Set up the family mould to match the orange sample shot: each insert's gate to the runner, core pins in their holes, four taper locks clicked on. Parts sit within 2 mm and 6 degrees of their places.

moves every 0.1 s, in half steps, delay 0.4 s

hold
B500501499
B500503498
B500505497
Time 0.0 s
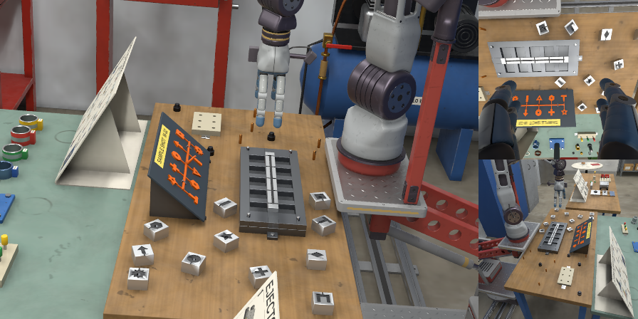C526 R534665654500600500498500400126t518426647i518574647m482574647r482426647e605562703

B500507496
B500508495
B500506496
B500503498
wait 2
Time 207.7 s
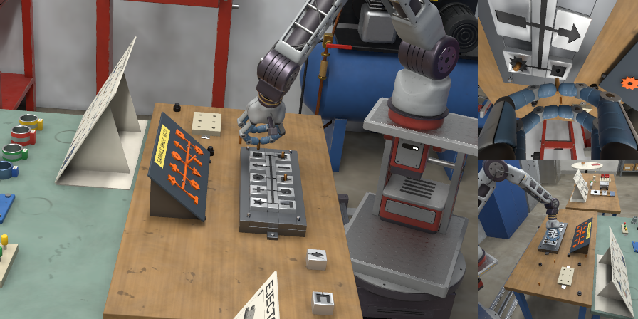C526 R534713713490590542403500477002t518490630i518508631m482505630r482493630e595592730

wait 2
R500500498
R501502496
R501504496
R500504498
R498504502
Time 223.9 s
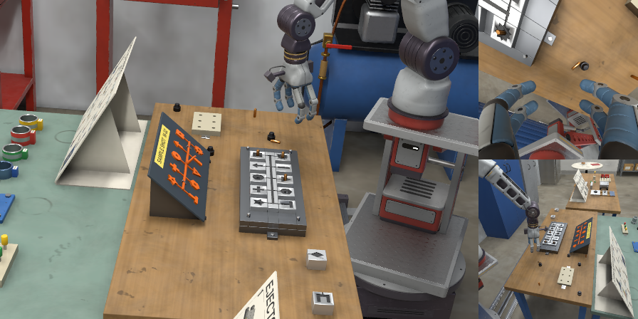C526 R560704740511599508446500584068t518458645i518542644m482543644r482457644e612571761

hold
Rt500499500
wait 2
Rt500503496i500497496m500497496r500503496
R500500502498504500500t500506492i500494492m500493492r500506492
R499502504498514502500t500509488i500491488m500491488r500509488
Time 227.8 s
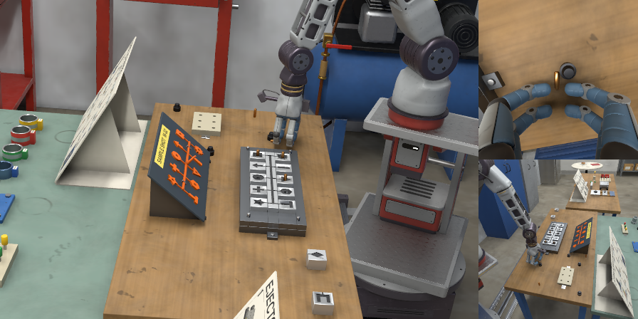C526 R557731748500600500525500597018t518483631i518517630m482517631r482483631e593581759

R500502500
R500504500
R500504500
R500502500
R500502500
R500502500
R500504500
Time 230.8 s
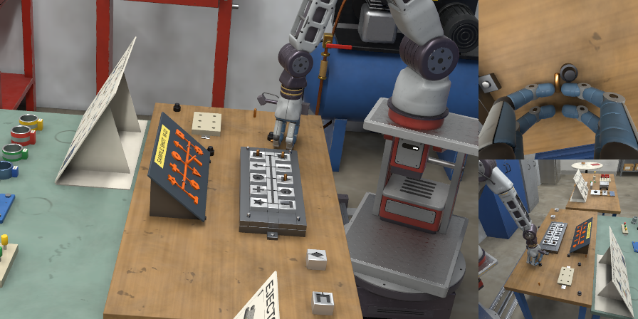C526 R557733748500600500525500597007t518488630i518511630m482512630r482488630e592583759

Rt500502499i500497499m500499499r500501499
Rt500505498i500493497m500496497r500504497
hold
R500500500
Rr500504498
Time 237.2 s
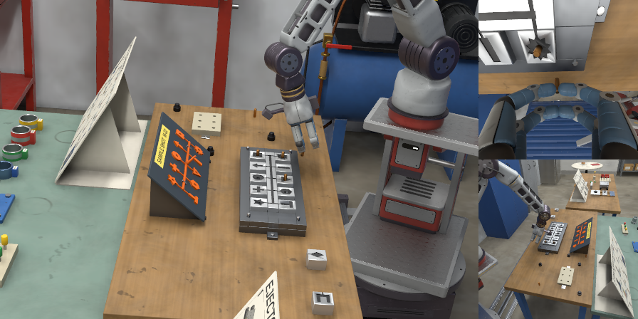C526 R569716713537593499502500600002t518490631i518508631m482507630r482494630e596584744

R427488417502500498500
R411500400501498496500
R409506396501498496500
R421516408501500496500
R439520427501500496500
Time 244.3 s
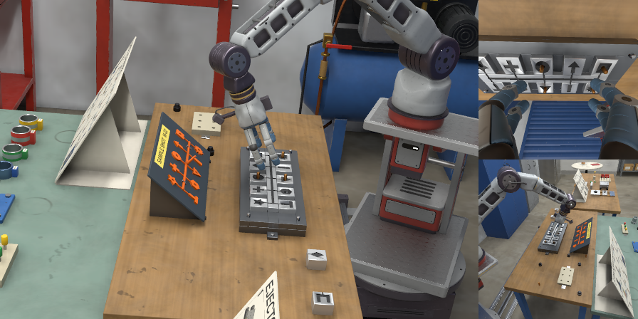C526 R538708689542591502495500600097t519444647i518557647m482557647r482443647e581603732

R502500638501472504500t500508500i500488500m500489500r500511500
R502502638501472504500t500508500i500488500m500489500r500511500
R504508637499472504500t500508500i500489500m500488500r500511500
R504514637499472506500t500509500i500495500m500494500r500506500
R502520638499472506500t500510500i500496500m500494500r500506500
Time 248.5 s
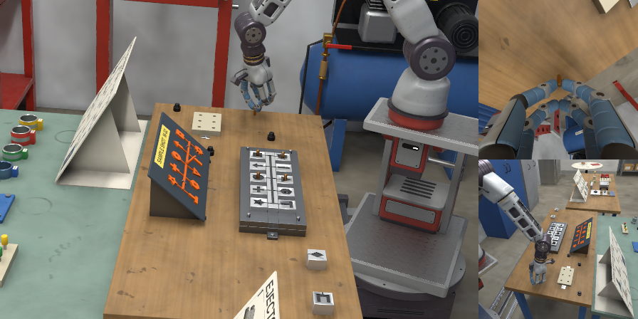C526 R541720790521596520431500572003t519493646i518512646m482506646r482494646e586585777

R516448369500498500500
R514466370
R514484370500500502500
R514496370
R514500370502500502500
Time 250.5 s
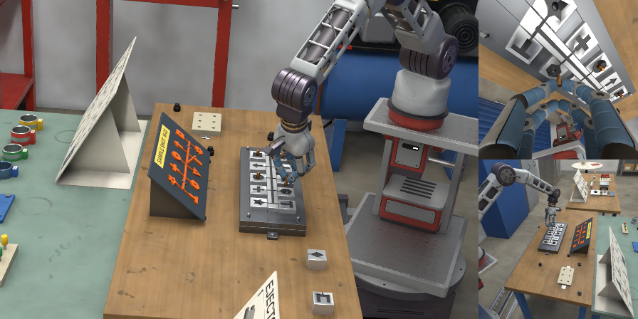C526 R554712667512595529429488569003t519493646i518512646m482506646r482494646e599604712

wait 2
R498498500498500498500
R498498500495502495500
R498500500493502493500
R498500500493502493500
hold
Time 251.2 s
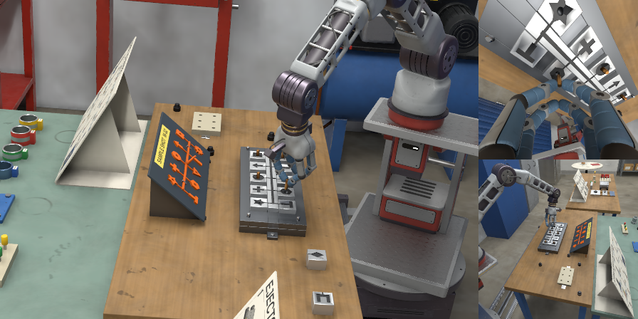C526 R554712666512595529429488570003t519493646i518512646m482506646r482494646e599605711

hold
hold
R500502500500502498500
R500506500498502498500
R500508500
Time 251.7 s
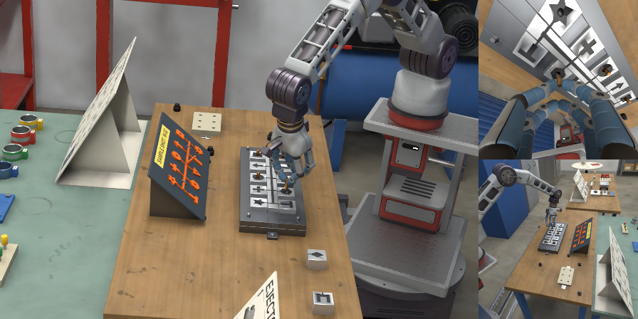C526 R554712666517596524430495571003t519493646i518512646m482506646r482494646e597604713

R500506502498500498500
hold
R500502502500500500500
R502502500
R502502500
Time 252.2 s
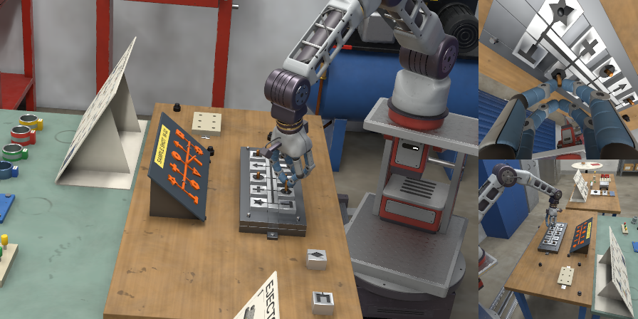C526 R554713665518596523430496572003t519493646i518512647m482506646r482494646e597605713

R500502500
R500504500
R500506500
R500506500
R500508500
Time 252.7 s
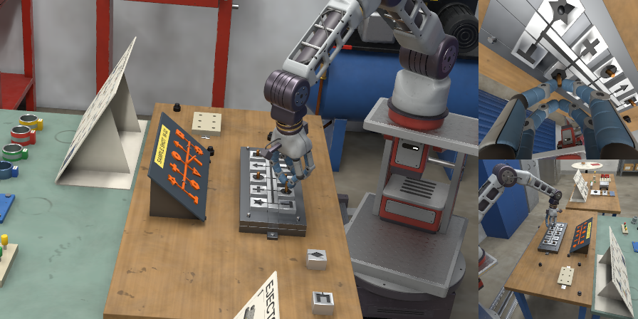C526 R554714666518596522430497572003t519493646i518512647m482506646r482494646e596605713

R500508500
R500508500
R500508500
R500508500
hold
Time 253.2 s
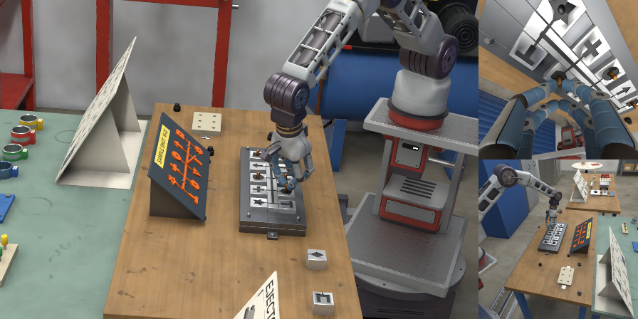C526 R554715666518596522430497572003t519493646i518512646m482506646r482494646e596605712

R500500500
hold
hold
hold
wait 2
Rt500504498m500495498r500505498
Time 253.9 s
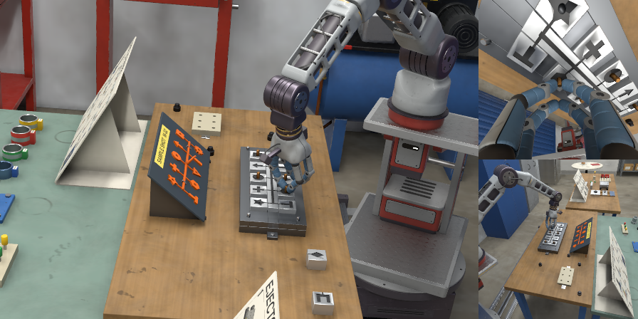C526 R554717666518596522430497572003t519493646i518512647m482506646r482494646e596606712

R500498500t500501499i500497499m500498499r500502499
Rt500499500i500501500m500501500r500499500
hold
Ri500501500m500501500r500499500
Rt500499500i500501500m500501500
R498494500t500497500i500502500m500502500r500498500
R496484503500498500500t500493500i500506500m500507500r500493500
R490462510498488500500t500491500i500509500m500510500r500489500
R479444520496476499500t500490500i500510500m500512500r500488500
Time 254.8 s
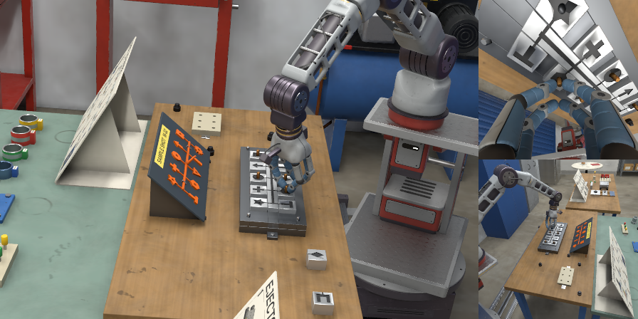C526 R554717666518596522430497572006t518491647i518514647m482508646r482493646e596606712

R460434537493456497500t500493500
R444432552491438493500i500502500r500495501
R432432563490424492500i500499500
R422438566490418490500i500498500
R418456567492414489500i500498500r500499500
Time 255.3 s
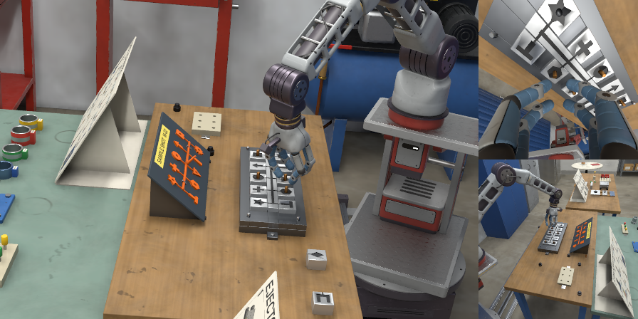C526 R552709668517596522424498565024t518481647i518522647m482517646r482483646e597602715

R418474565494412487500
R419490561498412486500
R419498561500414486500
R421502558502412487500
R423502556504412487500
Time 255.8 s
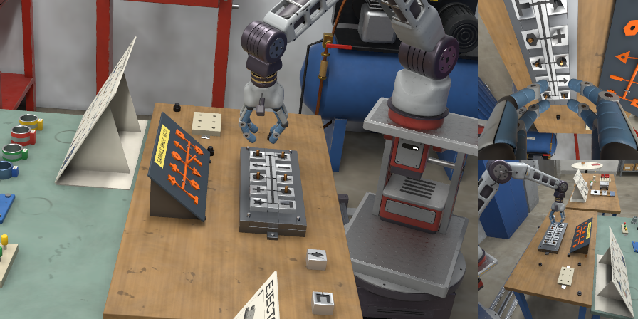C526 R533693684509597522400509502029t518478647i518523647m482522646r482478647e594595727

R424502552506412487500
R426502552508414488500
R428502551510414490500
R432502551513412492500
R434502550513412494500
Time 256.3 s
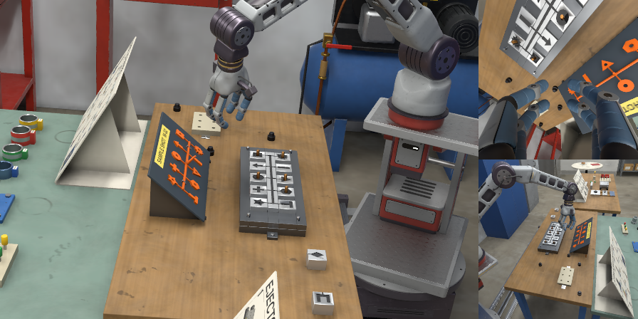C526 R511692700502596526432521430029t518478647i518523647m482522646r482477647e585599732

R436500552513412496500
R438502553516414497500
R440500553516414501500
R444500552515414504500
R448500554513418506500
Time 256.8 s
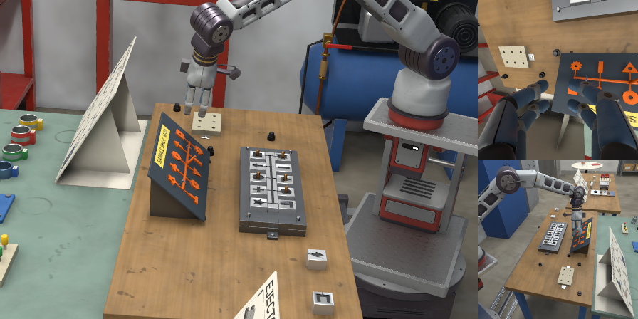C526 R492692714488594532504533406029t518478647i518523647m482522646r482477647e578603737

R458500548511430506500
R468502538509446505500
R480500524505466503500
R490500512503482504500
hold
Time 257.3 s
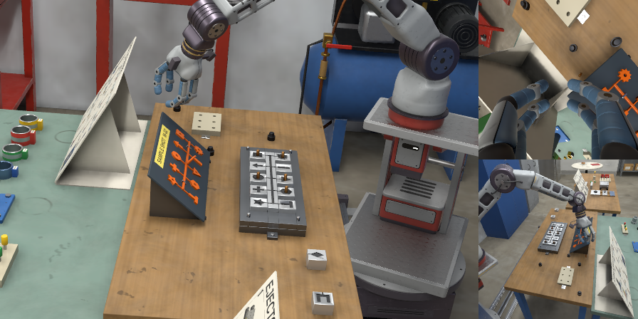C526 R475692728464590525568544441029t518478647i518523647m482522646r482477647e578599746

hold
hold
R500502500496498501500
R502504500492492501500
R504510501487484504500
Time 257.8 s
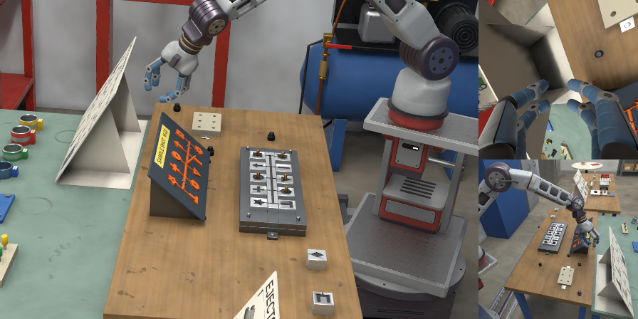C526 R470693733455588518580548465029t518478647i518523647m482522646r482477647e579596751

R504514501483478505500
R504516501479476506500
R506516499476474504500
R506514501476474504500
R502514500480476503500
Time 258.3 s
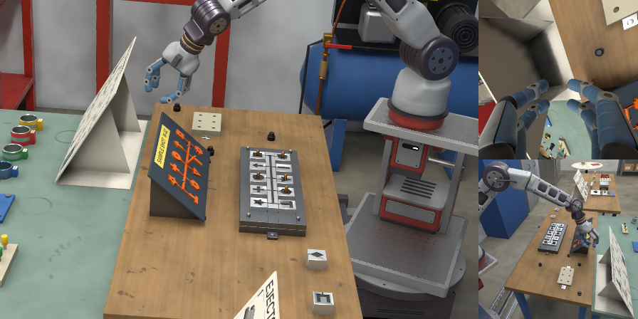C526 R470694733453588510582548468029t518478647i518523647m482522646r482477647e580594753

R500510500488486502500
hold
hold
hold
R504498499493510497500
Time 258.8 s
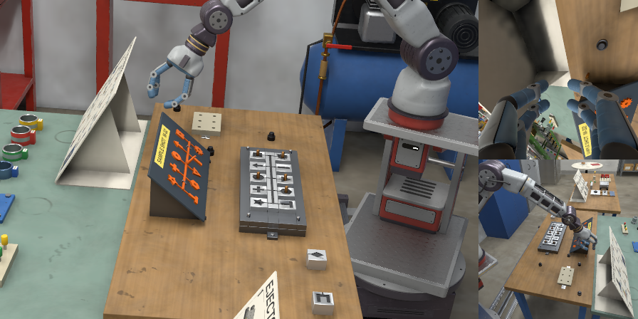C526 R472698732450585483586546477029t518478647i518523647m482522646r482477647e580592761

R506496501484524493500
R509492503471548483500
R509488505457570475500
R509484507447582467500
R507484507444586459500
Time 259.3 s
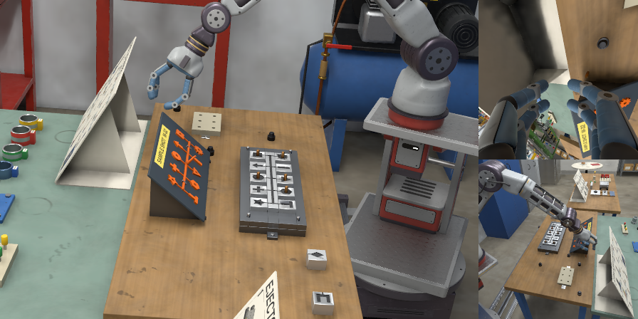C526 R472698732451585480586544475029t518478647i518523647m482522646r482477647e580592761

R505482507445588453500
R505482505449588450500
R503482506452588445500
R503482506455588443500
R501482504459590440500
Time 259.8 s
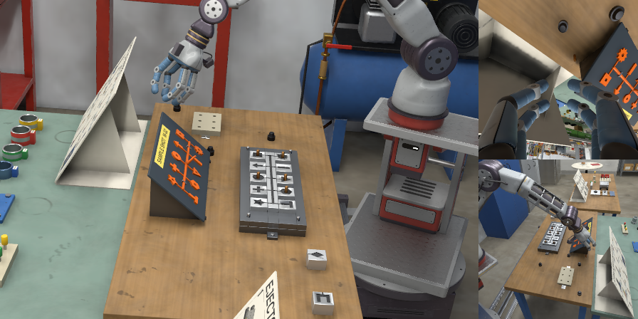C526 R474695733458587475557503418029t518478647i518523647m482522646r482477647e580591764

R501484504463590439500
R501490504469590440500
R503488504474590444500
R503494504481590447500
R500496502483590450500
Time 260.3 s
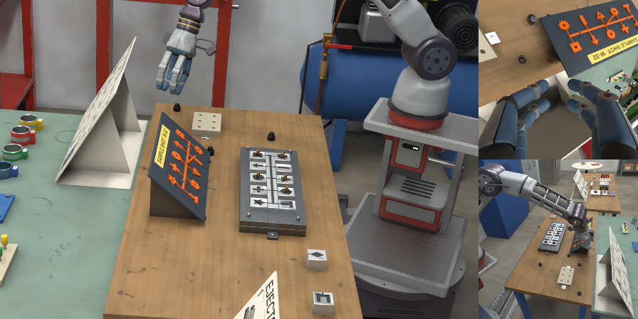C526 R476690734478590463468457415029t518478647i518523647m482522646r482477647e576595768

R500498500485590452500
R500500500488588453500
R500500500490588455500
R498500498490590455500
R498500498490590455500
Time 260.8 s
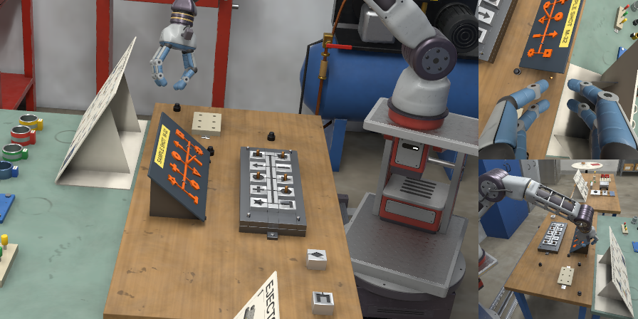C526 R477688735489589456404479482029t518478647i518523647m482522646r482477647e572599770

R498504498490588455500
R498502498490588455500
R496502499490590455500
R496502499490590455500
R496504499488590455500
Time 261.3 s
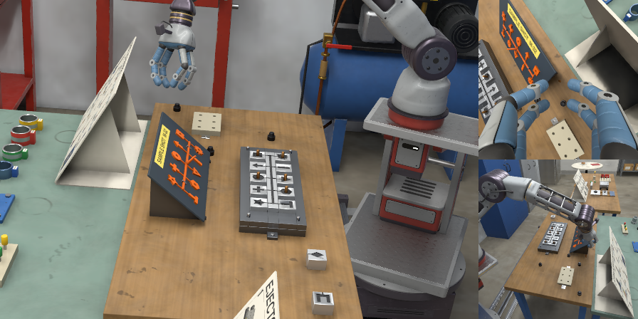C526 R476688735490589456423521560029t518478647i518523647m482522646r482477647e571599770

R493504497488590455500
R493504497490590455500
R493504497490588455500
R491504497490588455500
R489506496490588455500
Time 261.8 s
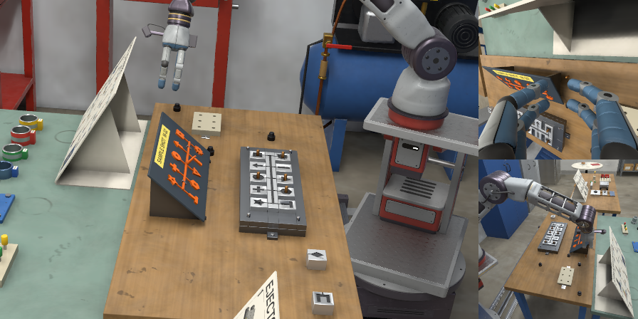C526 R475689734490589456504545589029t518478647i518523647m482522646r482477647e570601770

R489506496491582459500
R491506495493562469500
R493504497495538481500
R496504499499518492500
R498500500
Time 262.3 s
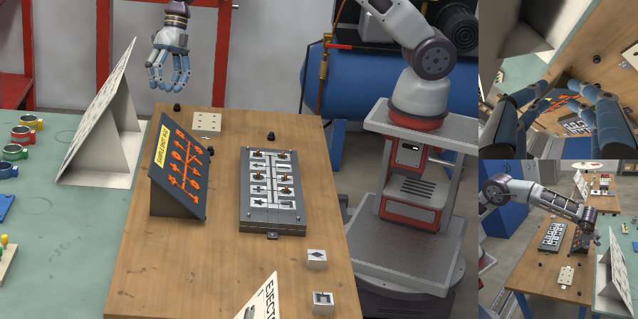C526 R473690734491589456582532548029t518478647i518523647m482522646r482477647e568603770

R500500500500500500500
hold
R500502500
R502510500499500496500
R504524499497500492500
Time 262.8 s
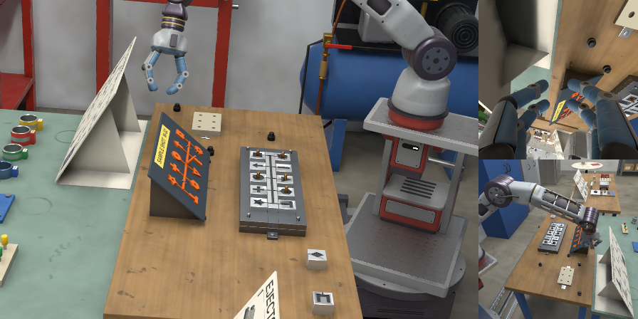C526 R472691733490589456597519517029t518478647i518523647m482522646r482477647e567605769

R506550497490500488500
R509570494485500484500
R511584492478502481500
R510578490474502480500
R508568488473504482500
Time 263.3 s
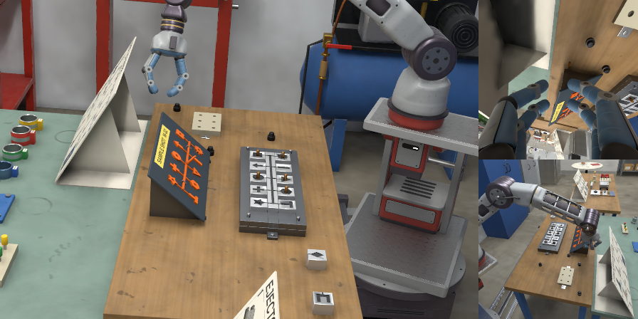C526 R472693733493589455597517517029t518478647i518523647m482522646r482477647e566606769

R505550485474504488500
R502532489481502493500
R501518494487502496500
hold
hold
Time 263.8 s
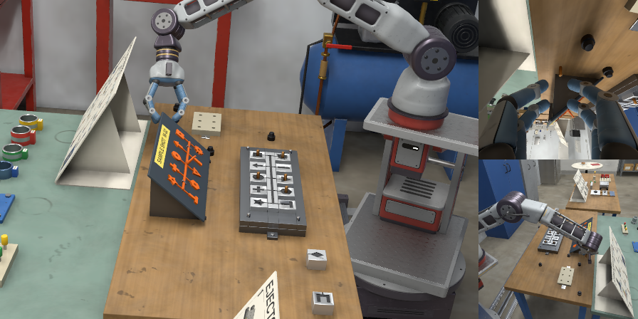C526 R475712730505578438599504513029t518478647i518523647m482522646r482477647e557621773

hold
hold
hold
R500502498498500498500t500504500i500496500m500498501r500504500
R502506498493500497500t500505500i500495500m500496501r500506500
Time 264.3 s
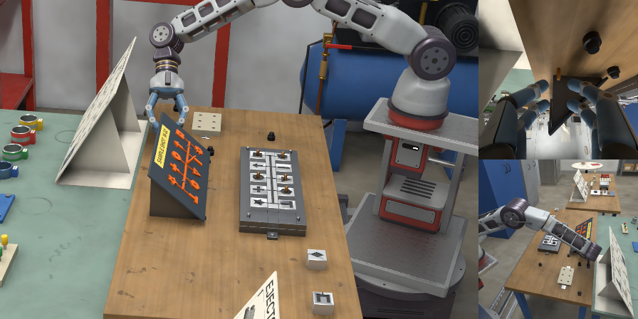C526 R476717728507571430599501511029t518478647i518523647m482522646r482477647e554626774

R501510496489500496500t500505500i500495500m500495500
R501512496486500492500t500502499i500496499m500496499r500504499
R501512496484502491500t500505498i500492497m500492497r500507497
R501510496484502491500t500501500i500499500m500499500r500501500
R501510496485502495500r500499501
R501510494485502496500t500498501
R501508494486502498500
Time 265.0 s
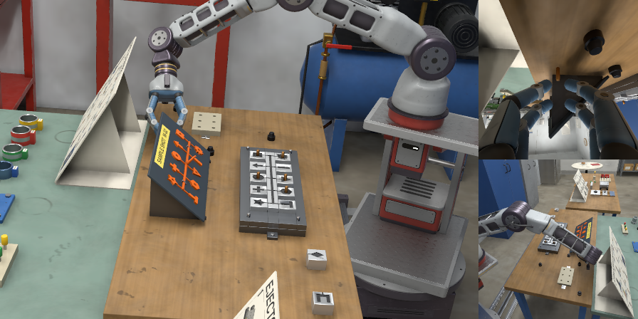C526 R476718727509566426599499511018t518483646i518517647m482518647r482483647e553630775

R501508492486502502500
R503508493489504504500
R503508493489504504500
R501506494490502504500
R501506494492502503500
